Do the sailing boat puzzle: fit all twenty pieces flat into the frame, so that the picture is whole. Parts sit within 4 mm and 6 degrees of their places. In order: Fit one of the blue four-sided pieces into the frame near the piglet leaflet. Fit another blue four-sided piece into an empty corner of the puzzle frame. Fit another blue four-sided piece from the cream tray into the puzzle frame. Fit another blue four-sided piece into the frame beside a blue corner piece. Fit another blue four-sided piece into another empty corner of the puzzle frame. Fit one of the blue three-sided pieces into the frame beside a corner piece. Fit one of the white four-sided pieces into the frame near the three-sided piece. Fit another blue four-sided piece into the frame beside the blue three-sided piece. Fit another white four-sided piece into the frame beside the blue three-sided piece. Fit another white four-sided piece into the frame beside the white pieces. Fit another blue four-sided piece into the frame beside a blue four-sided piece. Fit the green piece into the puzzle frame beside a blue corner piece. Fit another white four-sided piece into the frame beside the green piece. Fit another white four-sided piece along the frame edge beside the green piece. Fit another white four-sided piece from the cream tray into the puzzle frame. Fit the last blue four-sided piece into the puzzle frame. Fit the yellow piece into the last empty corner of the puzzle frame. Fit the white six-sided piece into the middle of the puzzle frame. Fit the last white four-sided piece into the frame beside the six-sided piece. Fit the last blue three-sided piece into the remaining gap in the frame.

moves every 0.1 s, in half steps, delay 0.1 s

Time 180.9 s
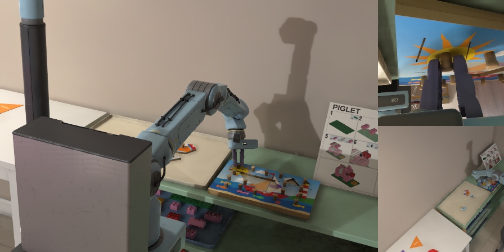C523 R558710649508587451599499514013e519632609

hold
R500500500500500500510
R500500500500500500509
hold
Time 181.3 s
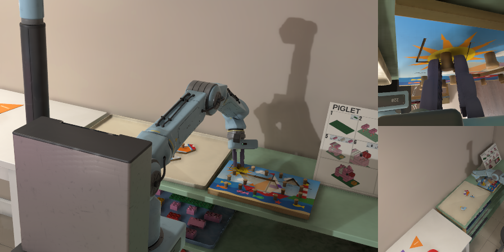C523 R558710649508587451599499514023e519632609

hold
R498500500
R496496499
R496490499
R498484500
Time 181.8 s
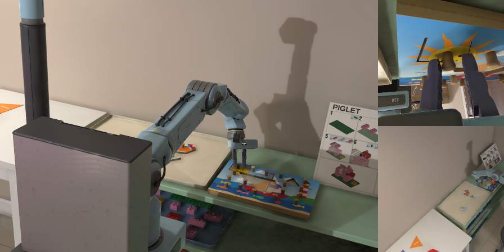C523 R558710649508587451599499514022e519631609

R497478504502500500500
R492472509504498501500
R482472517506494501500
R472482527510492502500
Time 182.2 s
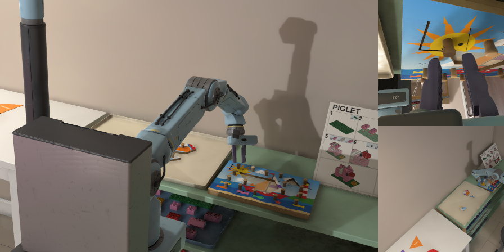C523 R557705650508588453599499515022e517626608

R459492541514488503500
R445498550518486504500
R435502558521484506500
R433502560521482506500
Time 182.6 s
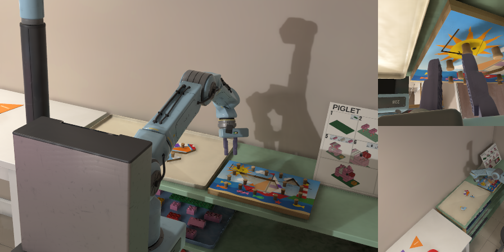C523 R546703660510593464597499524022e512623609

R431502562521482506500
R422502562521482508500
R423500560520482510500
R421500560520482510500
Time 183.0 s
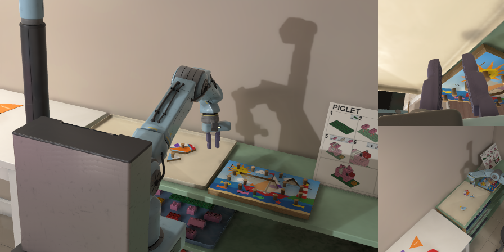C523 R530704673509598480593499538022e506622611

R421502558520484510500
R427502551518484510500
R436502542515486509500
R453506531511492506500
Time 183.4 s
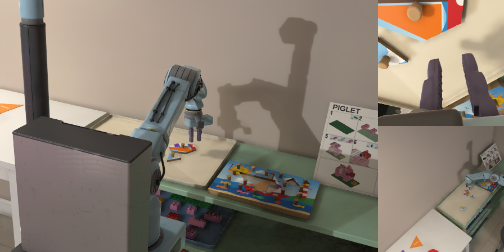C523 R512704686502600496586500550022e501623613

R469512520507494504500
R486514509
R495512503502500502500
hold
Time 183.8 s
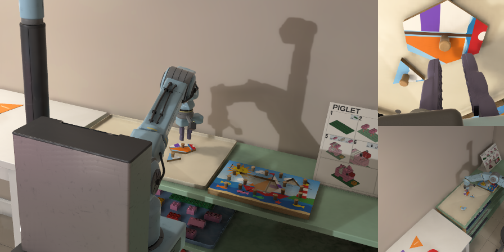C523 R508706689500600500585500553022e500625614

R500502500500500500500
hold
hold
R497508504
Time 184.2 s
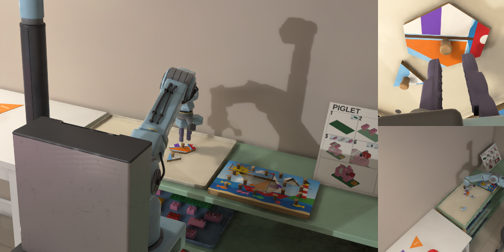C523 R508707689500600500585500553022e500625614

R495518507
R495528507
R498528502
R498522500
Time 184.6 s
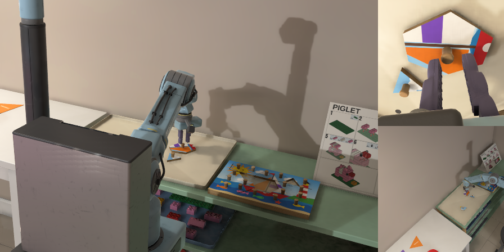C523 R507711690500600500585500553022e499630615

R500512500500500500488
hold
hold
R500500500
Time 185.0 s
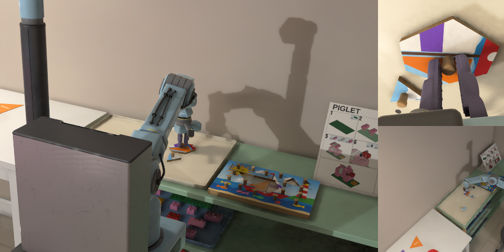C523 R507714690500600500585500553013e499631616

R500498500
R500488500500500500497
R500474500500500500497
R502460498500500500506
